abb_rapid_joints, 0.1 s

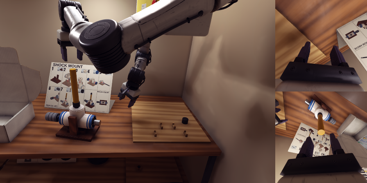R joints -59 3 -110 94 -56 -102 -8, -377 99 391, -6 9 -99, -95 -31 2, 50. L joints 6 29 -120 119 8 -100 150, -118 150 129, -18 28 -94, -50 80 34, 60. Torso joints 734. Base. Camera -355 -631 539, 33 86 -39, 94 -34 6
T_ROB_R: MoveAbsJ [-59.0,2.8,-110.2,93.7,-56.4,-102.0,-7.5], vmax, fine, tool0;
T_ROB_R: g_MoveTo 50.0;
T_ROB_L: MoveAbsJ [6.0,28.8,-119.7,118.5,8.4,-100.4,149.6], vmax, fine, tool0;
T_ROB_L: g_MoveTo 60.2;
Set_torso [734.5];
Set_base [0.0,0.0,0.0];

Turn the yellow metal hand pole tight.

T_ROB_R: MoveAbsJ [-59.6,-0.2,-107.1,85.8,-57.8,-102.3,-2.1], vmax, fine, tool0;
Set_base [-0.1,0.1,0.0];
